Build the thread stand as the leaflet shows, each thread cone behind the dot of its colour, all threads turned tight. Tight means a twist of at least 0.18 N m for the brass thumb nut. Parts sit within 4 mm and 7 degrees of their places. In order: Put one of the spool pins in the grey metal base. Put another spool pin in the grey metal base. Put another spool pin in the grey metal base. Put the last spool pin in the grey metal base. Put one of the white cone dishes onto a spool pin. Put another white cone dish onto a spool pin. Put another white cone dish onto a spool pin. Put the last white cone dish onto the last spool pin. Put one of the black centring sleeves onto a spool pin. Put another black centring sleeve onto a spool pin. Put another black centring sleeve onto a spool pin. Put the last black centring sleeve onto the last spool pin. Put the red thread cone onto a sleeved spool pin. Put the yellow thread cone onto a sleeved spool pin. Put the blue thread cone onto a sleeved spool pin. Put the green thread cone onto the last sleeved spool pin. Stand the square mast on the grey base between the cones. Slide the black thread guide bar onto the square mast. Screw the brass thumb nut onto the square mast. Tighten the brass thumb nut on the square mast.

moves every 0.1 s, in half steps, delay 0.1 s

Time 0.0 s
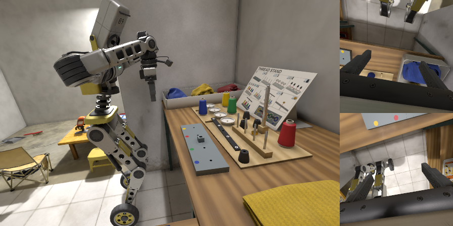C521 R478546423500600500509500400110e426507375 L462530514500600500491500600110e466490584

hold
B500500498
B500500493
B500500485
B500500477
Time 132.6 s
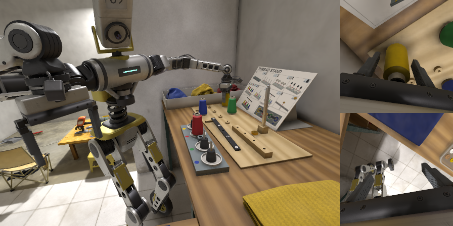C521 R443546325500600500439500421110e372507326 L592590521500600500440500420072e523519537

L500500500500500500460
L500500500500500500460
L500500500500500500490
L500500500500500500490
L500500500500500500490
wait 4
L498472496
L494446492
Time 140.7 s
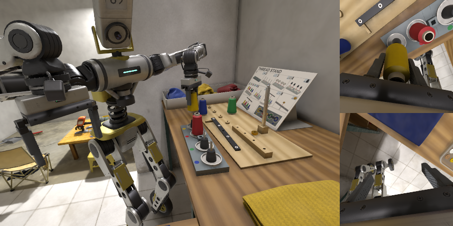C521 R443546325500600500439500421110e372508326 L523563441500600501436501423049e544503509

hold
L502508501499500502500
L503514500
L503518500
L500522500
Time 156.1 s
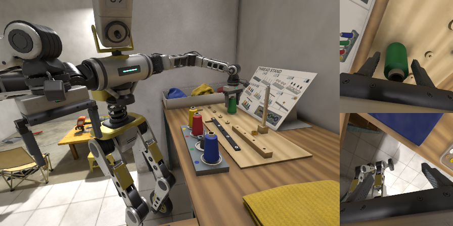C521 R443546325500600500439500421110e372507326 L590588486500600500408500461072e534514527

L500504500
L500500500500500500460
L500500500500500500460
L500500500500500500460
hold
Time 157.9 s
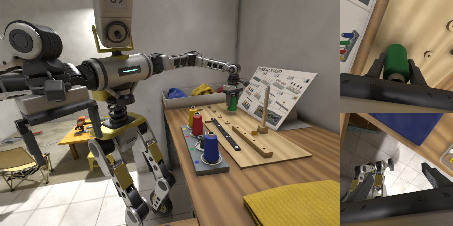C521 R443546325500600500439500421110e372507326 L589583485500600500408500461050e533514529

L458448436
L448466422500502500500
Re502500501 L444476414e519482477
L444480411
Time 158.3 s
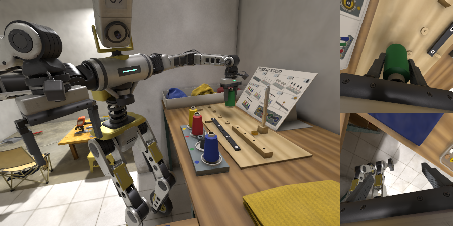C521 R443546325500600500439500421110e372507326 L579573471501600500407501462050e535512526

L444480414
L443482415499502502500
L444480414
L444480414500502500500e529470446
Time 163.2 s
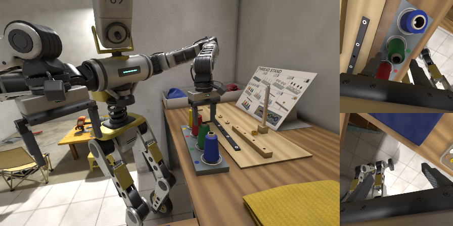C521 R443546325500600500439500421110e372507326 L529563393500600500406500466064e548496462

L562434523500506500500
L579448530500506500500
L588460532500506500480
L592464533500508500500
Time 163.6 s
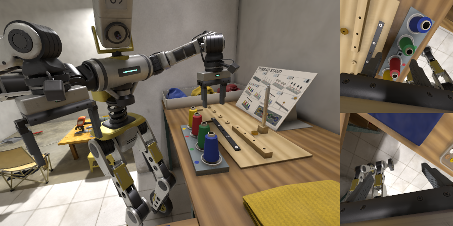C521 R443546325500600500439500421110e372507326 L543550398500600500405500470064e549493471

L593466536500508500500
L593466536501508498500
L591466535501508498500
L591464535500506500500
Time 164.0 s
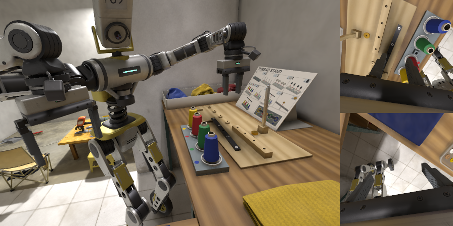C521 R443546325500600500439500421110e372507326 L563543405500600500403500476044e549493476

L591466535500506500500
L592470533501508498500
L592476533501508498500
L594490535501508498500
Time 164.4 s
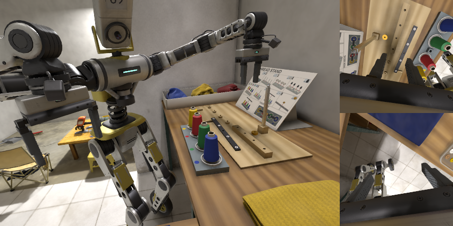C521 R443546325500600500439500421110e372507326 L583535413499600500402499481044e549493474

L594504535500508500500
L578516529498508499500
L557520522
L531514510501502498500
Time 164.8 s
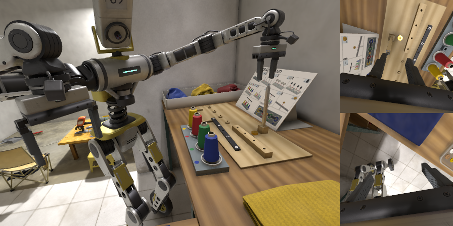C521 R443546325500600500439500421110e372507326 L600537420499600499401499486044e549496468

hold
L501500498
hold
L502502501
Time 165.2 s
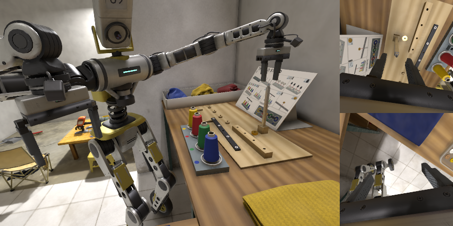C521 R443546325500600500439500421110e372507326 L603538420499600500401499486044e549496466

L500520500498494499500
L498542499500488497500
L498558499
L500566500500496500500
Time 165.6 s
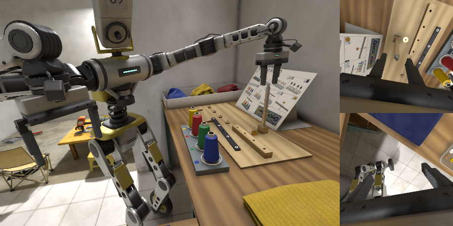C521 R443546325500600500439500421110e372507326 L603545420501600500402501481044e550499469

L500566500e507522511
L500562500
L500546500
L500530500
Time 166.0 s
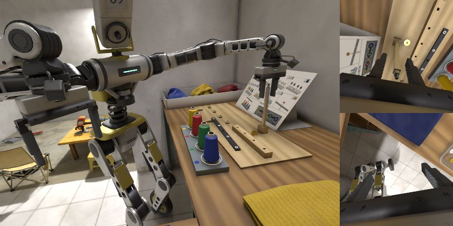C521 R443546325500600500439500421110e372507326 L603558420500600500402500480044e551504471

L500514500
hold
hold
L500498500500500500460
L500498500500500500460
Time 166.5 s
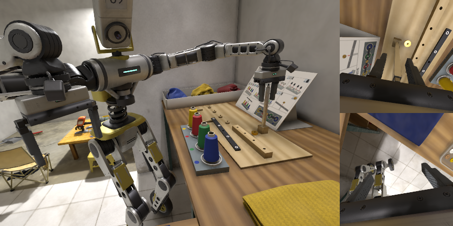C521 R443546325500600500439500421110e372507326 L603560420500600500402500480044e551505471

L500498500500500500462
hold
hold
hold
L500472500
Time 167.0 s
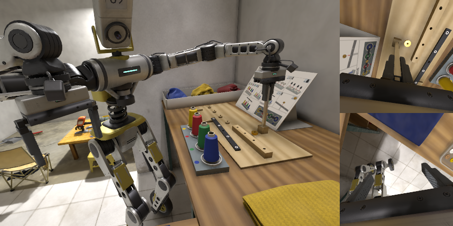C521 R443546325500600500439500421110e372507326 L603560420500600500402500480011e551505471

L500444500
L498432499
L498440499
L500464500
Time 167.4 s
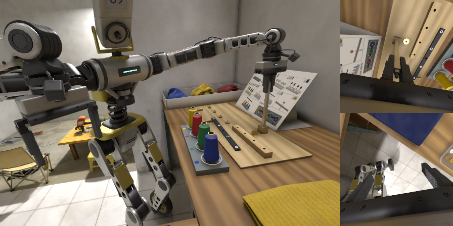C521 R443546325500600500439500421110e372507326 L603548420500600500402500480012e550500470

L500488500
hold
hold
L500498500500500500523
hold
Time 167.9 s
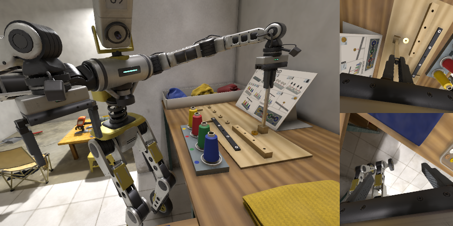C521 R443546325500600500439500421110e372507326 L603546420500600500402500480029e550499469

L500500500
hold
hold
hold
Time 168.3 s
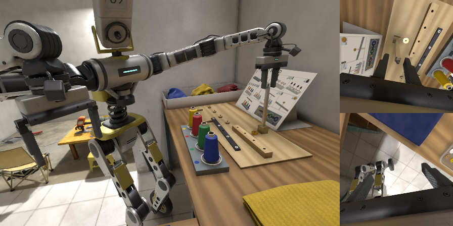C521 R443546325500600500439500421110e372507326 L603546420500600500402500480034e550499469

hold
hold
hold
hold
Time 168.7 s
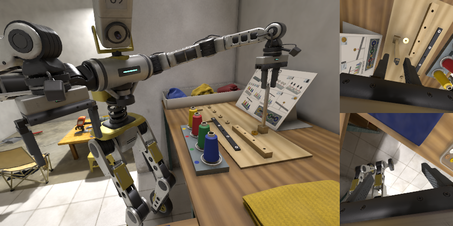C521 R443546325500600500439500421110e372507326 L603546420500600500402500480034e550499469

L502520501
L502542501502500501500
L502556501
L501554498
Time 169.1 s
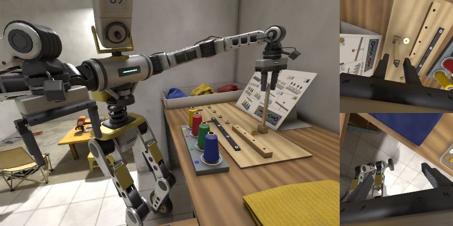C521 R443546325500600500439500421110e372507326 L603552420500600500402500480034e551502470

L500544500
L500528500
L500514500
hold
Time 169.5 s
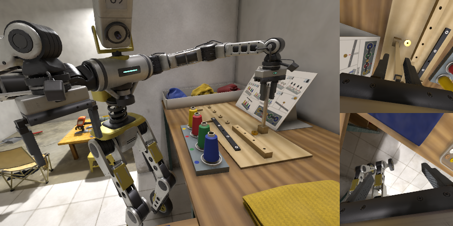C521 R443546325500600500439500421110e372507326 L603560420500600500402500480034e551505470

hold
L500500500500500500466
hold
hold
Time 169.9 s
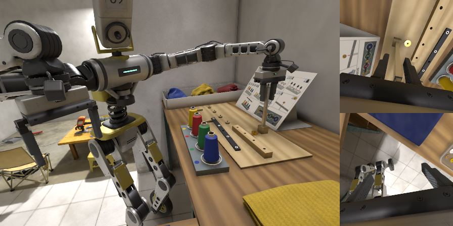C521 R443546325500600500439500421110e372507326 L603560420500600500402500480019e551505470

hold
hold
hold
L500470500
L500444500
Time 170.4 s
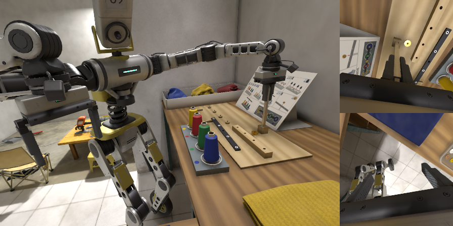C521 R443546325500600500439500421110e372507326 L603558420500600501402500480011e551504470

L500430500
L500440500
L500462500
L500486500
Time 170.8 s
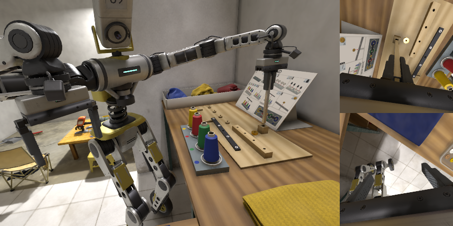C521 R443546325500600500439500421110e372507326 L603546420500600500402500480011e550499469

hold
hold
L475500495500502500500
L447502492
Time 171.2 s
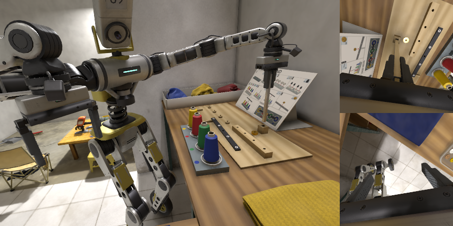C521 R443546325500600500439500421110e372507326 L601546420500600501402500481011e550499470

L422502490499504502500e500486555
L408502488499504502500
L401502484499504502500
L399502486500504500500
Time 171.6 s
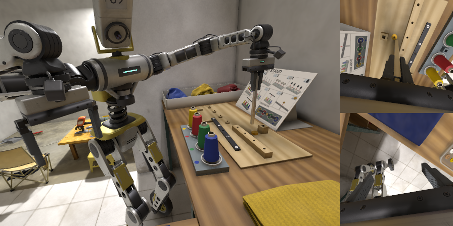C521 R443546325500600500439500421110e372507326 L583547417500600500401500484011e550497481

L399502486500504500500
L401504484500504503500
L401502484500504503500
L401502484
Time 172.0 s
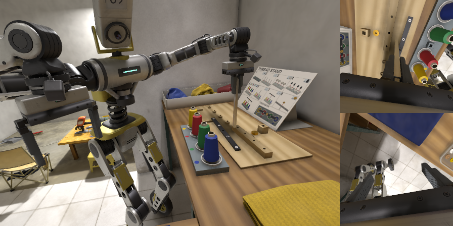C521 R443546325500600500439500421110e372507326 L561548414500600500401500487011e550496485

L401502484500504500500
L401504484499506502500e496484486
L401504484
L404502487502504501500
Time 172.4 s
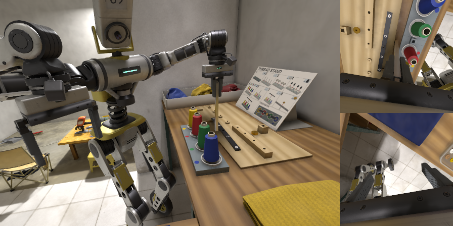C521 R443546325500600500439500421110e372507326 L540548411500600499401500490011e549493483

L418502489
L440502491500502500500
L467500496
hold
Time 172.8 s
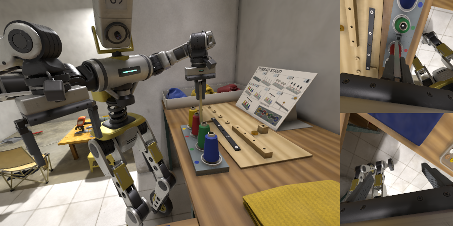C521 R443546325500600500439500421110e372507326 L527549409500600500400500491011e548491478

hold
hold
hold
L502502488
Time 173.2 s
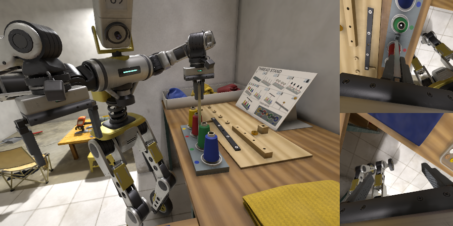C521 R443546325500600500439500421110e372507326 L527549409500600500400500491011e548491478

L502506479500498500500
L501510483
L501512493
L501516498
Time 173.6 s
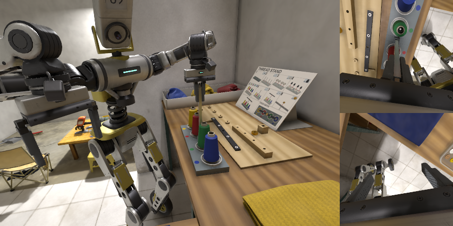C521 R443546325500600500439500421110e372507326 L527551406500600500400500491011e549492475

L500520500
L500530500
L500538500500500500500
L500538500
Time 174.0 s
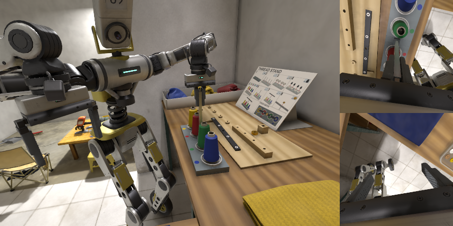C521 R443546325500600500439500421110e372507326 L527557406500600500400500490011e549494474

L500534500
L500520500
hold
L500500500
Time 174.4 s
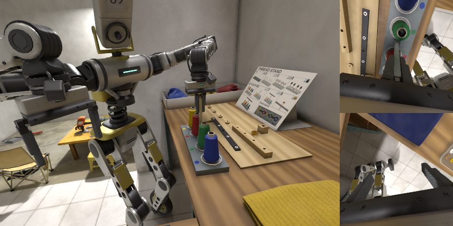C521 R443546325500600500439500421110e372507326 L527561406500600500400500491011e550497474

hold
L500502500500500500522
hold
hold
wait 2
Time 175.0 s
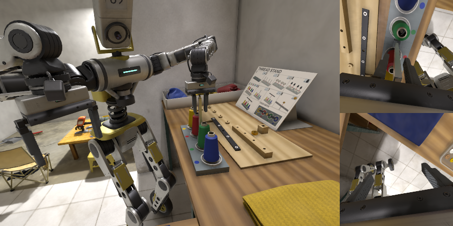C521 R443546325500600500439500421110e372507326 L527562406500600500400500491033e550497474

hold
L500494500
L500472500
L500448500e493474505
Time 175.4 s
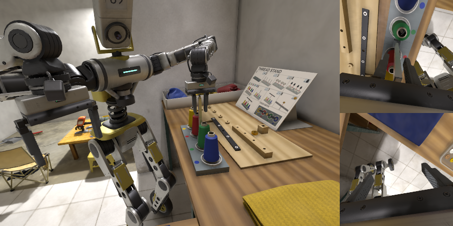C521 R443546325500600500439500421110e372507326 L527561406500600500400500491033e550496474

L500426500e489462507
L502416501
L509416505
L521428512
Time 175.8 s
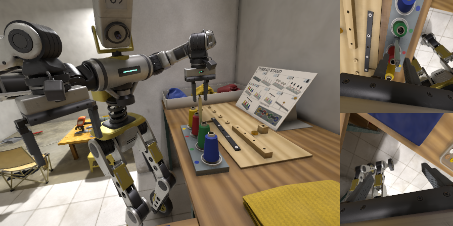C521 R443546325500600500439500421110e372507326 L527545406500600500400500491033e548488476

L546464529
L570502544500500500512
L580532551
L577548549500502500500
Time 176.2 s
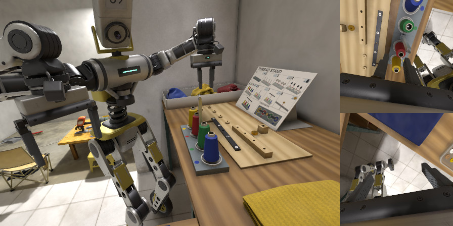C521 R443546325500600500439500421110e372507326 L539539413499600500400499491045e548491486

L562566539e504534542
L548582530e503532531
L533592523
L524598515500502500500
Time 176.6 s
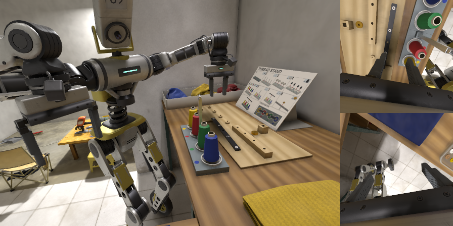C521 R443546325500600500439500421110e372507326 L551554421499600500400499491045e549499494

L519600511
L518600510
L518600513
L518596513
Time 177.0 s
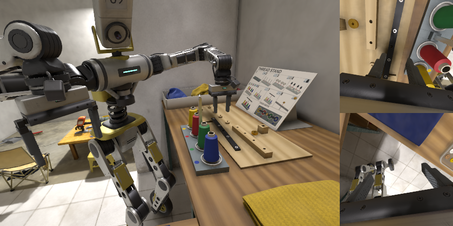C521 R443546325500600500439500421110e372507326 L555576424499600500400499492045e550508494

L515582510498502499500e503526497
L510562506
L506532502
hold
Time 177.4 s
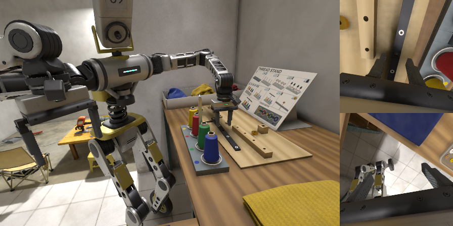C521 R443546325500600500439500421110e372507326 L558592426499600500400499493045e551513493

L500500500
hold
L500502500
L497518500500498500500
L494534498501496498500
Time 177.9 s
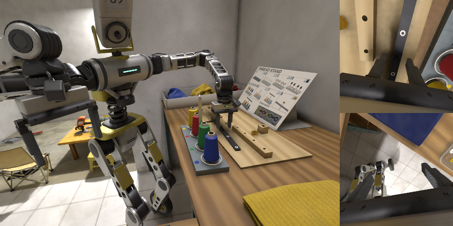C521 R443546325500600500439500421110e372507326 L558593426500600499400500493045e551514493

L496536499
L498526499500498500500
L500514500
L500504500
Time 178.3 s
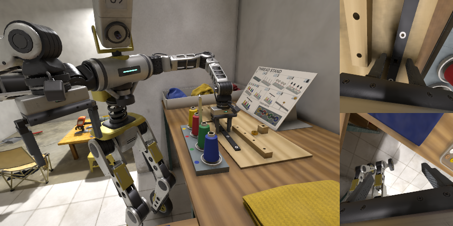C521 R443546325500600500439500421110e372507326 L557599425500600500400500491045e551516491

hold
L500500500500500500460
L500500500500500500460
L500500500500500500460
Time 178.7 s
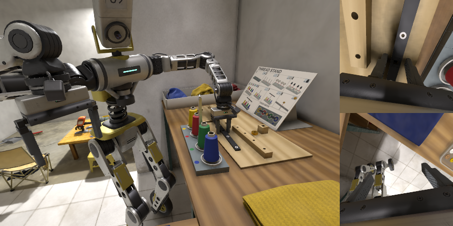C521 R443546325500600500439500421110e372507326 L557600425500600500400500491021e551516491

hold
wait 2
L500468500
L500436500
L494408500
